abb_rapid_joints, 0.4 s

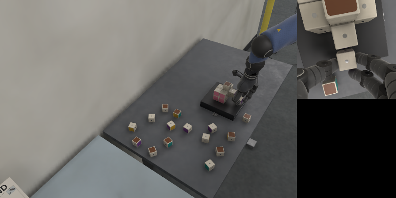R joints 134 43 -144 125 -58 5 -107, 659 -337 76, 13 -8 -99, -4 -100 8, 20, tips 0 -24 176, 15 23 179, -15 14 176. Torso joints 574. Base. Camera 199 557 1013, 59 -41 -70, -64 -77 -8
MoveAbsJ [134.0,43.0,-144.4,124.8,-58.3,5.2,-107.2], vmax, fine, tool0;
g_MoveTo 20.0;
Set_thumb [0.0,-23.7,176.4];
Set_index [15.2,23.1,178.6];
Set_middle [-15.2,14.4,176.4];
Set_torso [574.3];
Set_base [0.0,0.0,0.0];

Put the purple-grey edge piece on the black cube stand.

MoveAbsJ [132.2,46.0,-142.5,123.2,-58.7,6.6,-110.6], vmax, fine, tool0;
g_MoveTo 4.8;
Set_thumb [0.0,-16.9,174.2];
Set_index [15.2,11.1,174.7];
Set_middle [-15.2,14.3,176.4];
Set_base [0.0,-0.1,0.0];
